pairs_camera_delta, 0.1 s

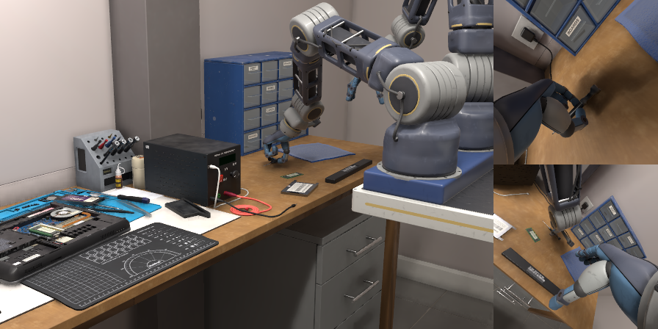R 331 -182 1709, 0 97 26, -80 -16 59, 81, tips 13 -10 103, 18 89 104, 3 90 105, -11 90 102. L 87 -3 1828, -1 97 26, 85 14 -51, 2, tips 15 -28 90, 16 -46 92, 6 -38 53, -9 -35 47. Camera 1238, 0 -97 -26

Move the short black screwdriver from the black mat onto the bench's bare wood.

R: position x=+0 y=+0 z=+0 rotation rx=+0.0 ry=+0.0 rz=+0.0 | L: position x=+0 y=+11 z=+3 rotation rx=+0.1 ry=+0.0 rz=+0.1 grip=-2 thumb thumb_x=+1 thumb_y=-7 thumb_z=-3 index index_x=+1 index_y=+6 index_z=-3 middle middle_x=+0 middle_y=+0 middle_z=+0 ring ring_x=+0 ring_y=+0 ring_z=+0
